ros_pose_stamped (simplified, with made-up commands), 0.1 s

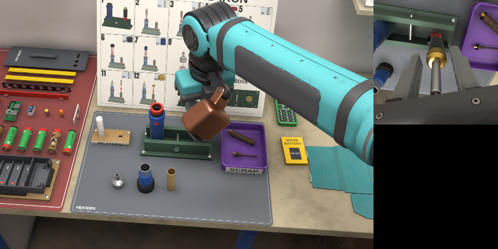R 732 -43 124, 0 0 -100, -31 -95 0, 37. Camera 291 373 814, 49 -42 -77, -60 -80 5
pose: {position: {x: 0.7325, y: -0.0430, z: 0.1243}, orientation: {x: -0.988, y: 0.157, z: 0.000, w: 0.002}}
gripper: {position: 0.0373}

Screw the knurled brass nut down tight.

pose: {position: {x: 0.7321, y: -0.0429, z: 0.1243}, orientation: {x: -0.992, y: 0.128, z: 0.000, w: 0.001}}
